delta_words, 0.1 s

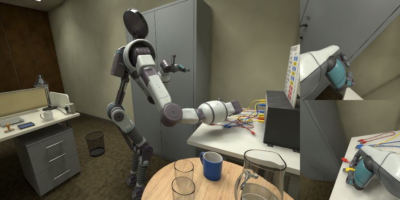R 488 469 1130, -51 73 46, 67 0 74, 0, tips 24 43 133, 27 73 136, 9 54 82. L 350 92 1361, 94 34 -2, -2 0 -100, 7, tips 24 -39 133, 27 -78 135, 9 -54 93. Base. Camera 1251, -2 24 97, 100 7 0

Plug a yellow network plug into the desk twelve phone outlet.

R right 5 up 25 near 2 ccw 1t502520490i504481489m500500498 L right 0 close 1t500500500i500500500m500500500 B500500500
